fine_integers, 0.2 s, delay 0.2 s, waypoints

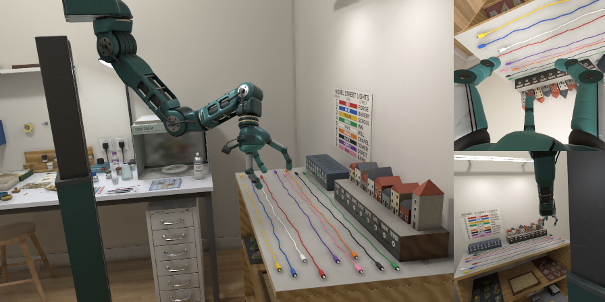R 443 -402 237, 39 -10 -91, 84 45 31, 102, tips 0 -63 153, 50 29 153, -50 29 153. Base. Camera -38 -1362 572, 33 91 -24, 93 -35 -7
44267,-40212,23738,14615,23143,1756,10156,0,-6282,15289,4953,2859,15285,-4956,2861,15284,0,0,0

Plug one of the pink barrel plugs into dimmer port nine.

43136,-32455,25352,10064,22896,1703,7068,0,-4971,15278,3378,1928,14526,-3355,1914,14475,-2,0,0
